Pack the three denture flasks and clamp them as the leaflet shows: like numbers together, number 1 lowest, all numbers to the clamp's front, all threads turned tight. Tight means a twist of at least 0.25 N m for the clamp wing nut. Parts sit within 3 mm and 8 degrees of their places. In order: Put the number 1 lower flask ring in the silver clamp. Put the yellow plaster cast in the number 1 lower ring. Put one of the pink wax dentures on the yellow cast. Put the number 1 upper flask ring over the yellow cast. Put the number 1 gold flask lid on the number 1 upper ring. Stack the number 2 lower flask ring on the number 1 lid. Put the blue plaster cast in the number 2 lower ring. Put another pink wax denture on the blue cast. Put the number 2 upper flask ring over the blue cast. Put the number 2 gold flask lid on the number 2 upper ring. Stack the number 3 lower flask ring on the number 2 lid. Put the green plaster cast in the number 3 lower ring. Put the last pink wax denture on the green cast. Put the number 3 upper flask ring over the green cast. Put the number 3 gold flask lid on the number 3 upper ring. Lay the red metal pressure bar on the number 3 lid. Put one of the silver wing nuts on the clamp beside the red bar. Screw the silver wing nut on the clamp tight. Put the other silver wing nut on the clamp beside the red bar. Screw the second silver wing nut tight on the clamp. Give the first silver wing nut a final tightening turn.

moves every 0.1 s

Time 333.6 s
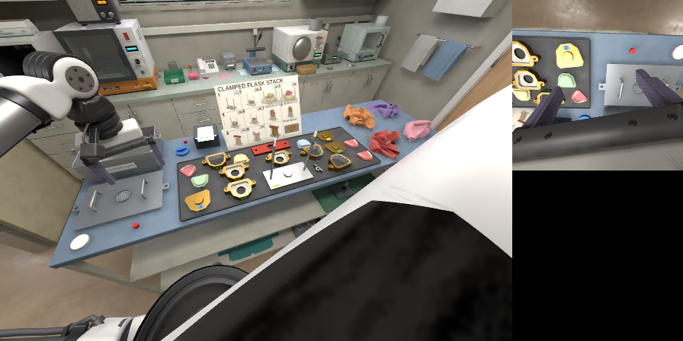C549 R421586324499600500417500445110e403550238

hold
R500497500
R500491500e500491500
R500485500e500484500
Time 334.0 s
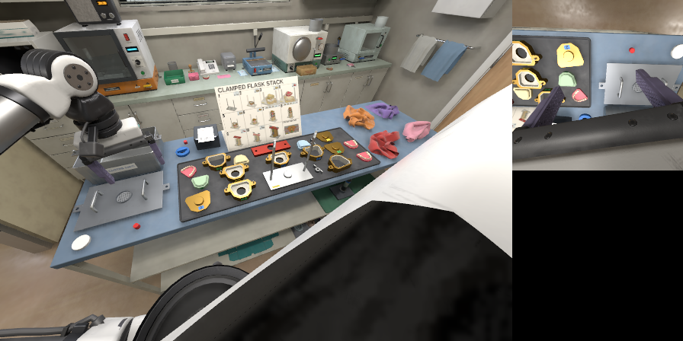C549 R421585324499600500417500445110e404551238

R500484500e500483500
R500489500e500488500
hold
hold
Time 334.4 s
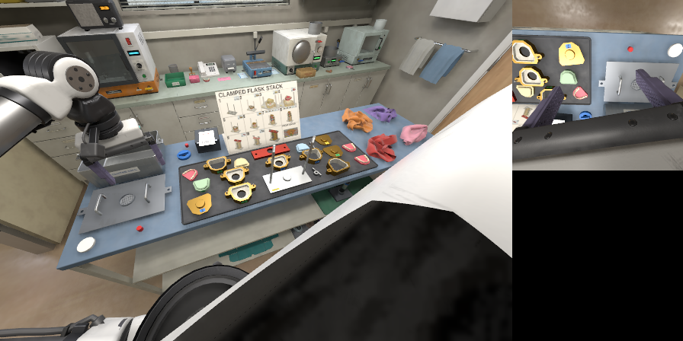C549 R421586324499600500417499445110e403550238

hold
hold
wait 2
B500497500
B500492500
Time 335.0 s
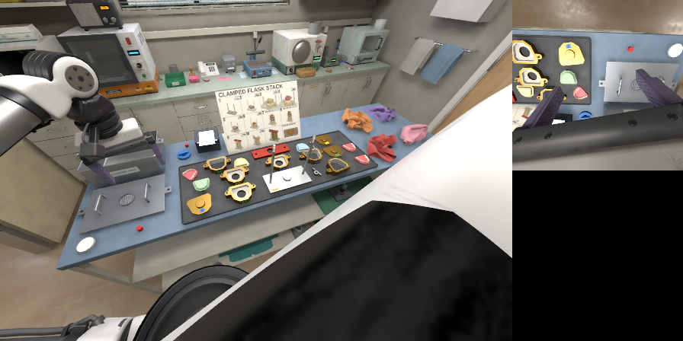C549 R421586324499600500417500445110e404550238

B501486500
B501482500
B501478500
B501474500
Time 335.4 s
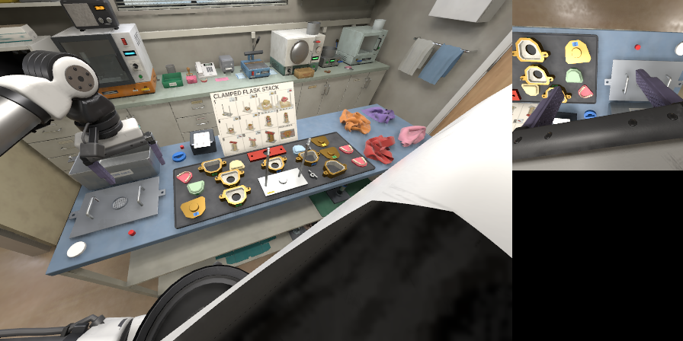C549 R421586324499600500417500445110e404550238

B501470500
B501467501
B501464501
B501462500
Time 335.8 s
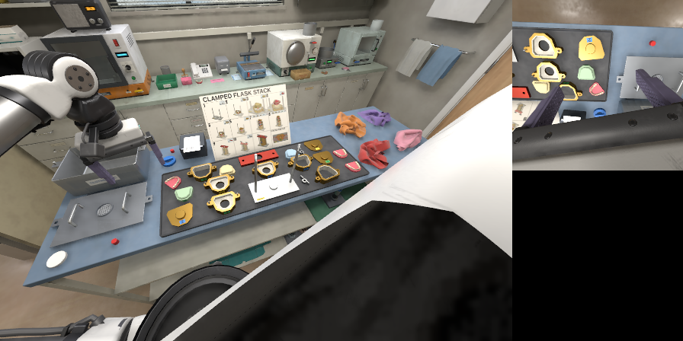C549 R421586324499600500417500445110e404550238

B501460500
B502458500
B502457500
B502457500
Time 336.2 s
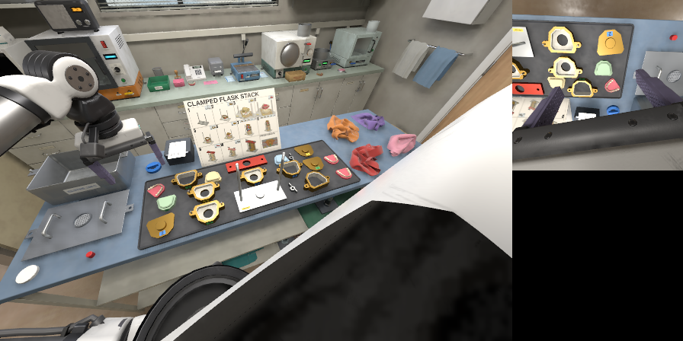C549 R421586324499600500417499445110e403550238

B501458501
B501458501
B501459500
R500500500 B502461500
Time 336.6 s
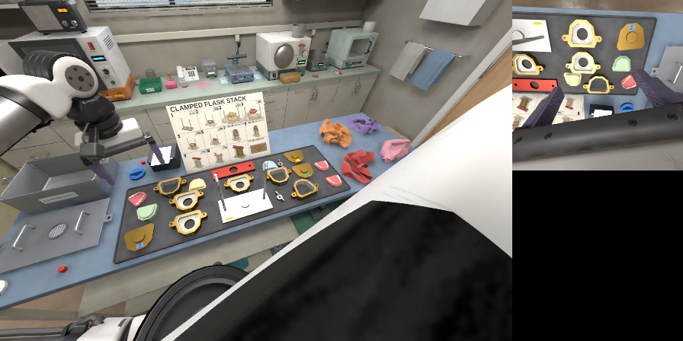C549 R421586324499600500417499445110e403550238

B502464500
B501467500
B501470500
B501473500
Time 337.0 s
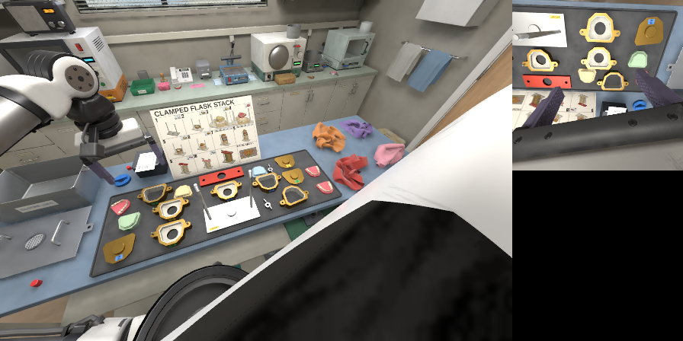C549 R421586324499600500417499445110e403550238

B501477500
B500481500
B500486501
B500490501
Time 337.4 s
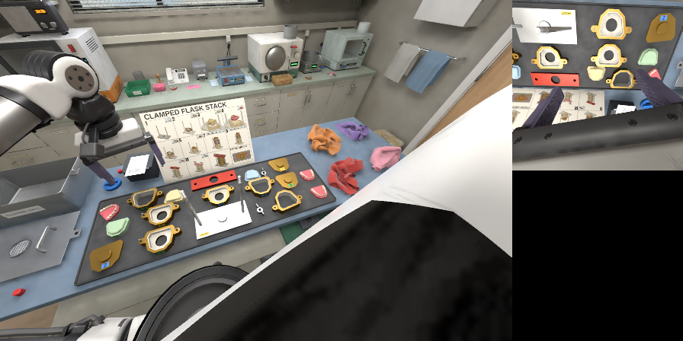C549 R421586324499600500417499445110e403550238

hold
hold
hold
hold
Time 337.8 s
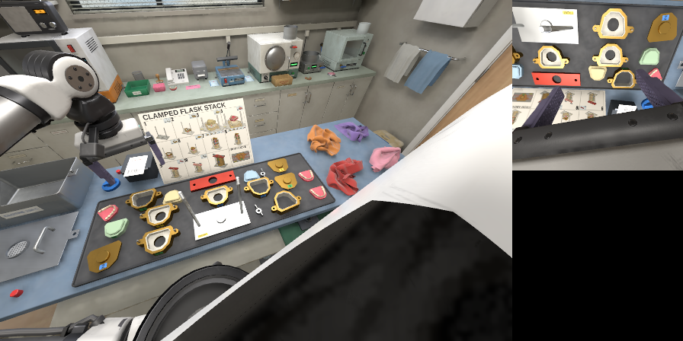C549 R421586324499600500417500445110e404550238

hold
hold
hold
R499502500
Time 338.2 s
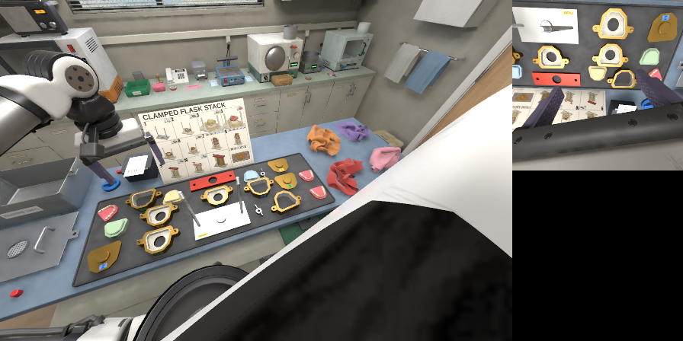C549 R421586324499600500417499445110e403550238

R497512500500497500500
R495524501500494500500
R493535501500489500500
R491543501500485500500
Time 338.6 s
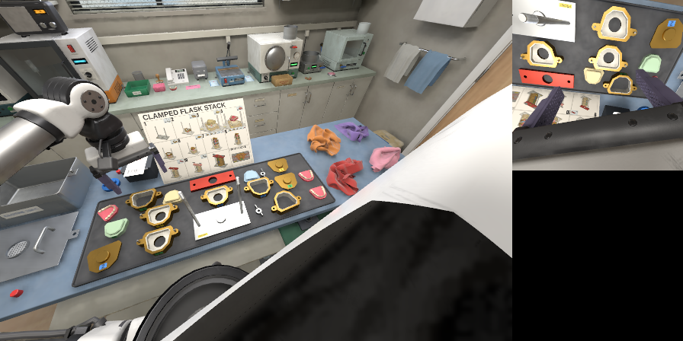C549 R419598324499600500424499435110e402554237

R491545501500482500500
R491544501500481500500
R492543501500481500500
R492543501501482500500
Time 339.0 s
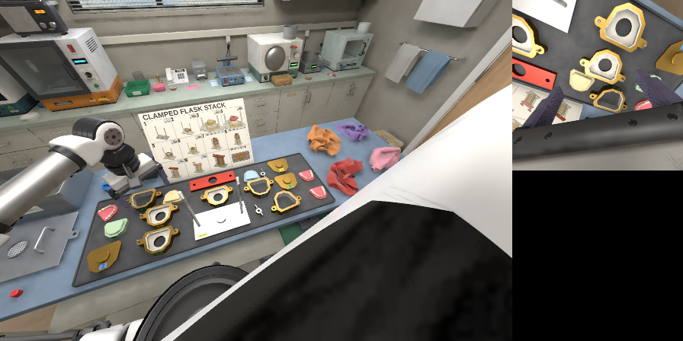C549 R415617325499600500446499416110e401561236

R492545501501483500500
R492546501500484500500
R493539501500488500500
R496529500500494500500
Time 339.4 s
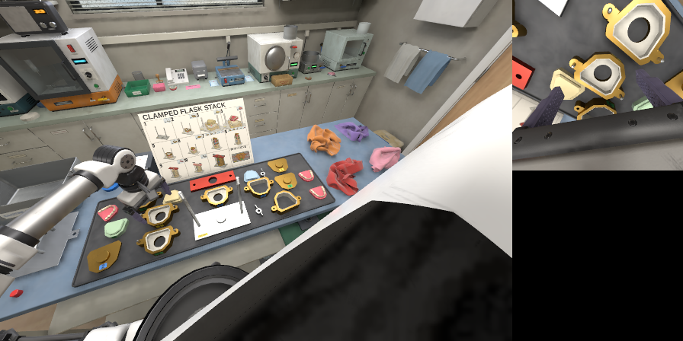C549 R411636325500600500464500407110e399570236

R498515500500498500500
hold
hold
hold
hold
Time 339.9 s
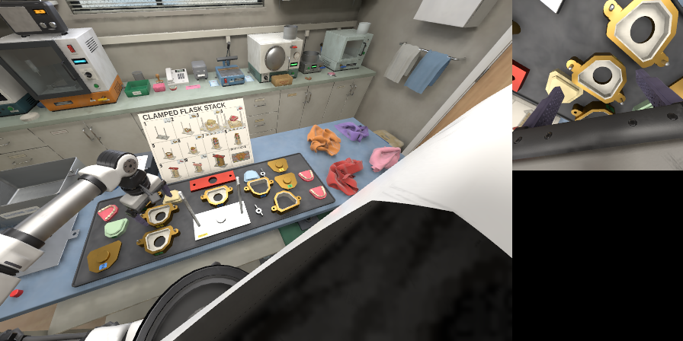C549 R411638325500600500465500406110e399572236

R501499508500489500460
R502498516500478500460
R503499518500471500460
R502500516500467500461
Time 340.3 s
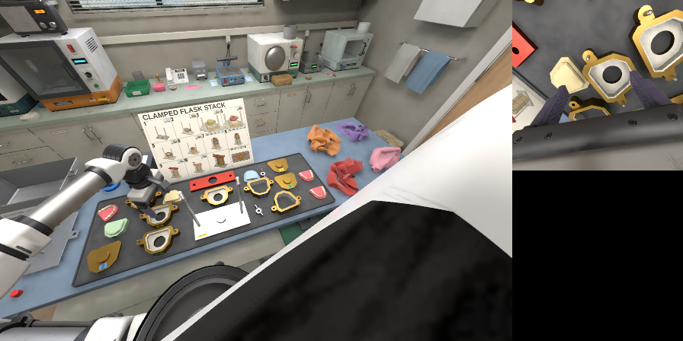C549 R412638331500600500499500400086e399571241

R502501514500466500500
R502501513500465500500
R502502514500465500500
R502502514500465500500
